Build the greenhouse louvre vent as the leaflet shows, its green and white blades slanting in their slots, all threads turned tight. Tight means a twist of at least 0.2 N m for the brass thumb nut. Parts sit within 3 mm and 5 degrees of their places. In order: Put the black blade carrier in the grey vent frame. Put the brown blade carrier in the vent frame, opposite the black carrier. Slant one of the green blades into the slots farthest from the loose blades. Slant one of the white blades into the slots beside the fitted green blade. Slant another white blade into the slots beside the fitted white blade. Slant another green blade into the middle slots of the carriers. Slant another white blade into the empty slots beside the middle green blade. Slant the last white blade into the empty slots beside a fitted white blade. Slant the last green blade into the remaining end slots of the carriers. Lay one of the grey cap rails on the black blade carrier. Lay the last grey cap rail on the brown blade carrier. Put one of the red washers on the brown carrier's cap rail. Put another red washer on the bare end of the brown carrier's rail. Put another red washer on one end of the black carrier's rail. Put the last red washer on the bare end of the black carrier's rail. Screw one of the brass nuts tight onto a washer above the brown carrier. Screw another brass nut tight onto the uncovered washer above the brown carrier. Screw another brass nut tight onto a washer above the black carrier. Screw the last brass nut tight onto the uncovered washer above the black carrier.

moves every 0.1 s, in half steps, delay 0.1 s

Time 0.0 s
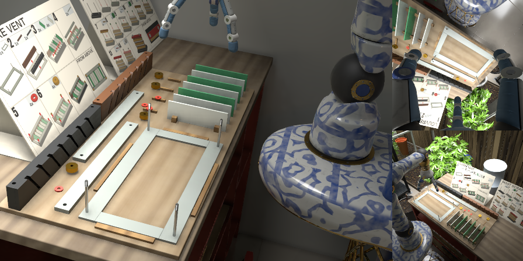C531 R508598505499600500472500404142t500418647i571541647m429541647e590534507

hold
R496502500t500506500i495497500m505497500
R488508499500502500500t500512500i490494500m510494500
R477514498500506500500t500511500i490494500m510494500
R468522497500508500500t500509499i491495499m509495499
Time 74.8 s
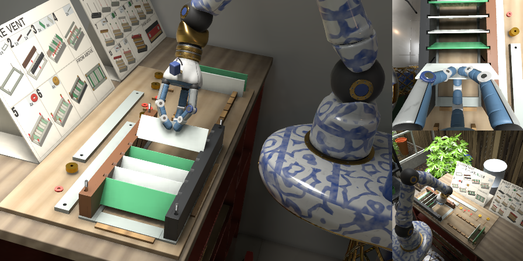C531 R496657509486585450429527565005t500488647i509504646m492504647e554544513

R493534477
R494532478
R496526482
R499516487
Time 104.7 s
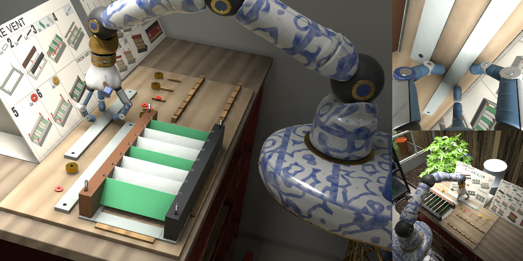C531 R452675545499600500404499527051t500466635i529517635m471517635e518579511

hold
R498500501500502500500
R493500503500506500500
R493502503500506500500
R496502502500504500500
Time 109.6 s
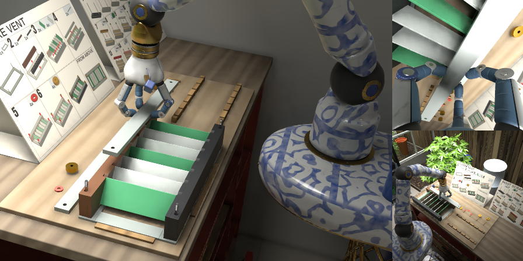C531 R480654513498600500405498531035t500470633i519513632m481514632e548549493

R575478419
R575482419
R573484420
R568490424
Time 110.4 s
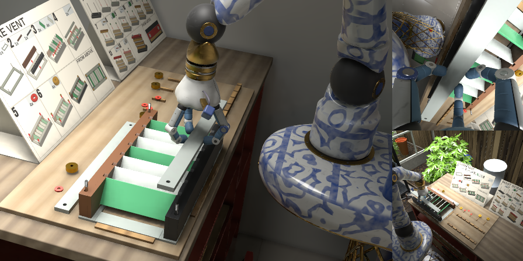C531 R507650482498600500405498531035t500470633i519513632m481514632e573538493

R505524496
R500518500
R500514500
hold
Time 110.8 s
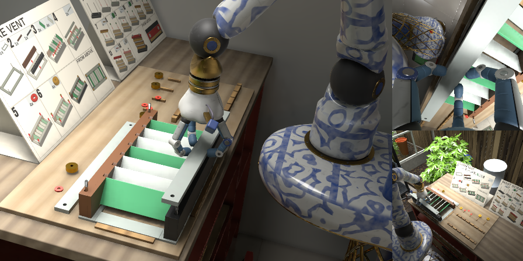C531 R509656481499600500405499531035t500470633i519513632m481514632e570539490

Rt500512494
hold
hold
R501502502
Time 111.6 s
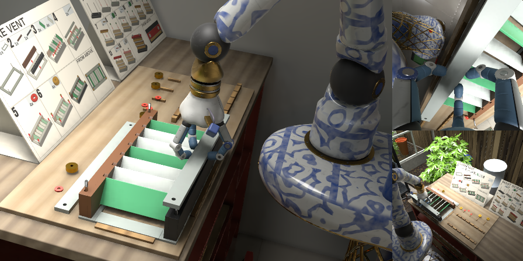C531 R510658481498600500405498531035t500470633i519513632m481514632e570539490

R501506502
R500506500
R500506500
R501508502
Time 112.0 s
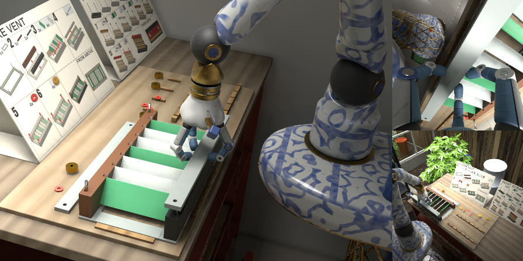C531 R510659482498600501405498530035t500470633i519513632m481513632e569539490

R500498500
hold
hold
hold
hold
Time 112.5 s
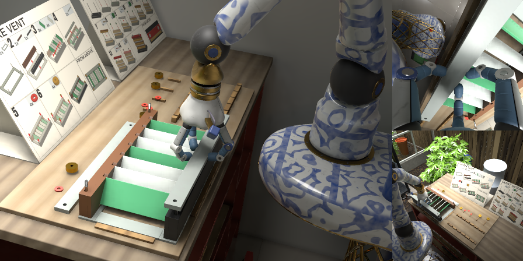C531 R510659482498600501405498530035t500470632i519513632m481513632e569539490

hold
R501496502
R501492502
R503492501
R500494500
R500496500
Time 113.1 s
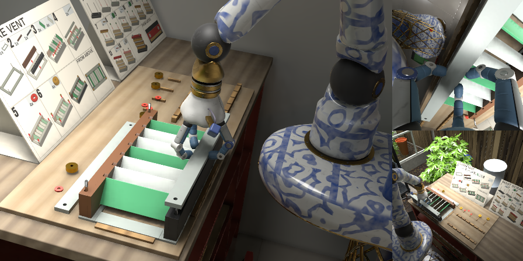C531 R510658482498600501405498530035t500470632i519513632m481513632e570539490

R501496502498498501500
hold
R501500502
hold
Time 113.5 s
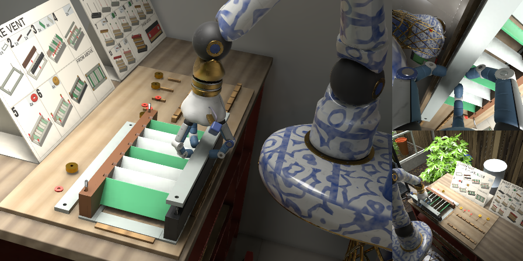C531 R510657482498600500404498529035t500470632i519513632m481513632e570539491

hold
hold
R500500500
R500502500
R501504502
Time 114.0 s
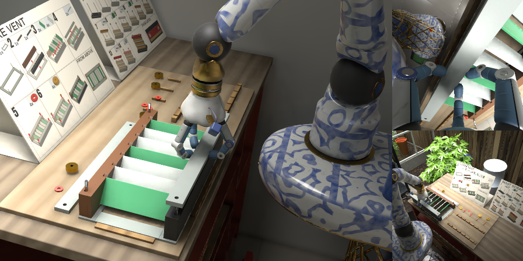C531 R510657482498600500404498529035t500470632i519513632m481513632e570539491

R501506502
R500506500
R500506500
R500506500
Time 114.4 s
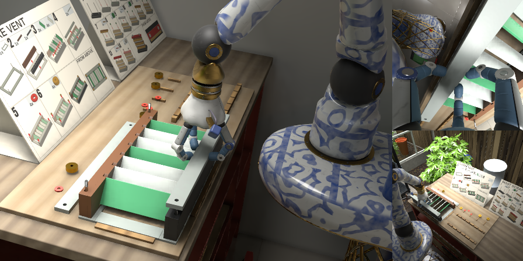C531 R510659482498600500404498529035t500470632i519513632m481513632e569539490

R500498500
R500498500
hold
hold
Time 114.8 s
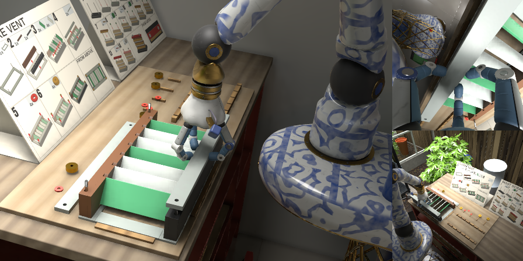C531 R510659482498600500404498529035t500470632i519513632m481514632e569539490

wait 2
R500496500
R500492500
R501490502
R501492502
hold
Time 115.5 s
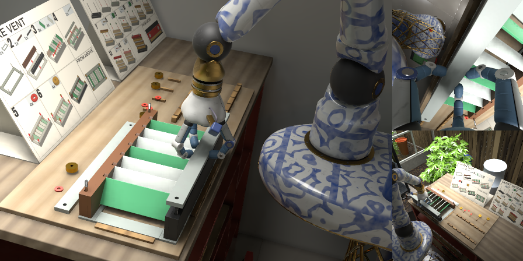C531 R510657482498600500404498529035t500470632i519513632m481514632e570539491

R501498502
hold
hold
R500500500
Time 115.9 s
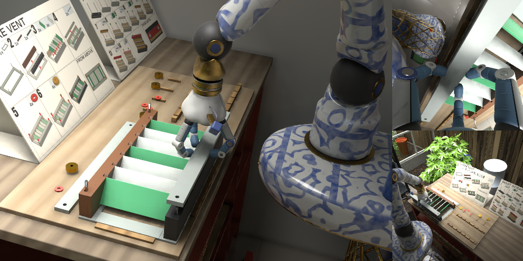C531 R510657483498600500404498529035t500470632i519513632m481514632e571539491

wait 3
R500500500501500502500
R502504499499500503500
R502506499
R500506500
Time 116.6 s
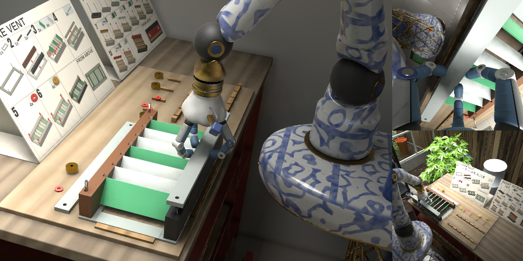C531 R510658483497600500404497529035t500470632i519513632m481514632e571539491

R500506500
R500506500
R500506500
R500506500
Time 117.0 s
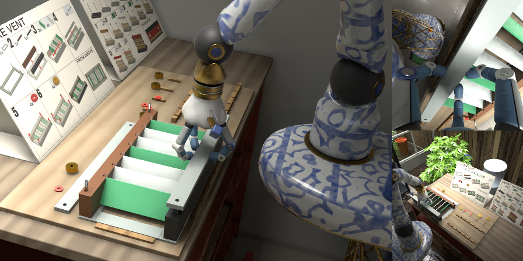C531 R510659483497600500404497529035t500470632i519513632m481514632e570539491

R500504500
hold
hold
hold
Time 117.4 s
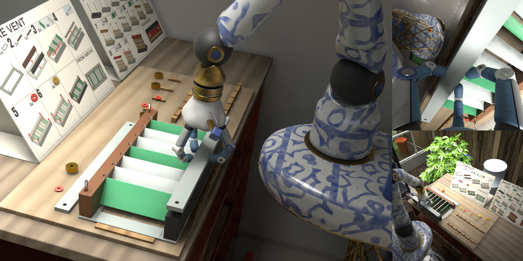C531 R510660483497600500404497529035t500470632i519513632m481514632e569539490

R500502500
R500506500
R500510500498500501500
R501510502
R500510500
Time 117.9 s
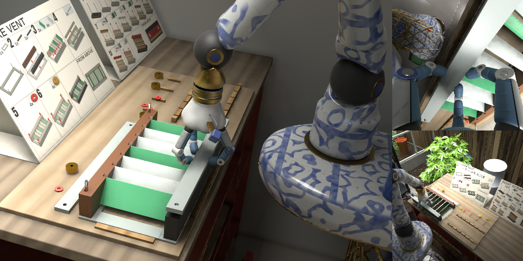C531 R510662483496600499404497529035t500470632i519513632m481514632e568540490

R500510500
R500510500
R500508500
R500504500
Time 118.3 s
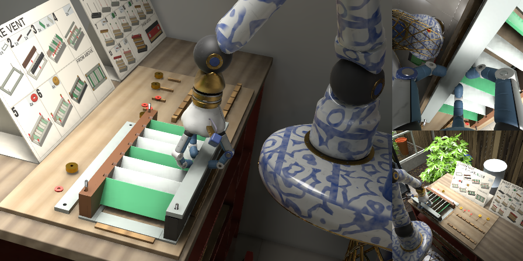C531 R510664483496600499404497529035t500470632i519513632m481513632e567540489

hold
R500500500
hold
Rt500508497i498496498m502496498
Rt500501500i500499500m500499500
Rt500499500i501500500m499500500
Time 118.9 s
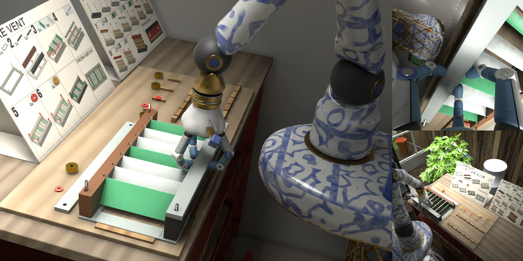C531 R510665483496600499404497529035t500470632i519513632m481514632e566541489

Rt500498502i502500500m498500500
Rt500499502i502501500m498501500
Rt500497505i503501500m497501500
Rt500491509i511505505m489505506
Rt500488511i513506511m483507514
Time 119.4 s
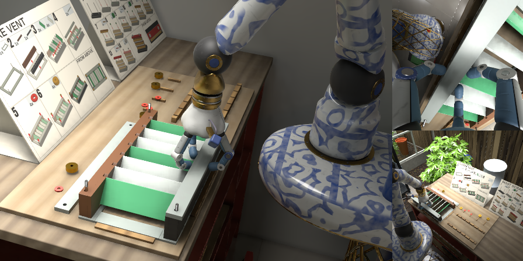C531 R510665483496600499404497529040t500467635i521515632m479515632e566541489

Rt500485508i517508513m481509514
Rt500483504i521510511m484508508
Rt500482501i526513508m485508503
Rt500488500i532517506
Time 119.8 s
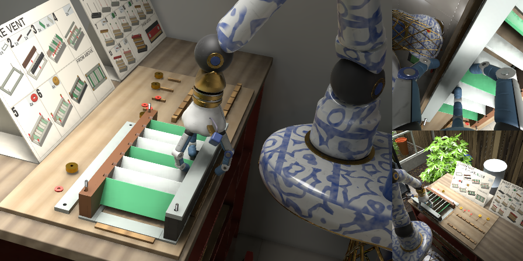C531 R511664483496600498404496529071t500450647i528517641m459524646e567540489

Rt500495499i538520503m493504500
R496510497t500501500i543523501m492503500
R496508495t500501500i545523499m490503500
R495508494i546524497m489503499
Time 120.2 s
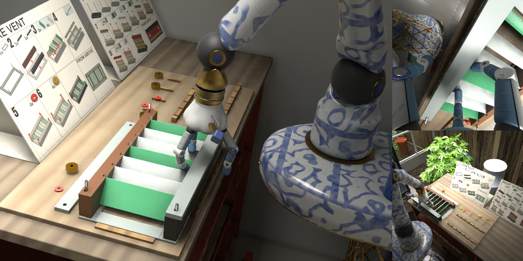C531 R511663483495600498404496529084t500439647i531519644m455529647e568540490

R495506494i547523494m488503499
R493502494i549524492m486502499
R494494496503496496500i541519491m486502499
R497474504502492499500i492495501
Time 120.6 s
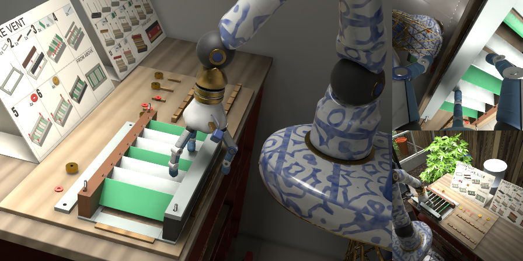C531 R510662482495600498404496529115t500440647i568539644m450529647e568540490

R490464507502480499500i477488506
R473468508502456499500i477488506m502500500
R455476512502432499500i486494503m506499501
R444482517502410499500i494497501m507499501
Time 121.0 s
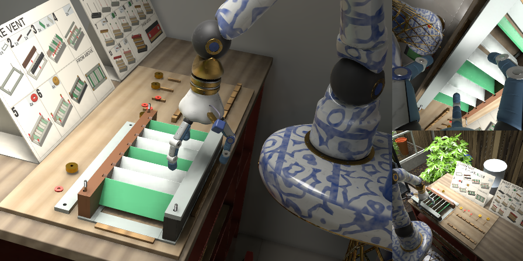C531 R508656483496600499401496512113t500440647i558533646m441531646e570539492

R436486519503396501500
R434494520503392501500
R434496520503392501500
R434498520502392499500
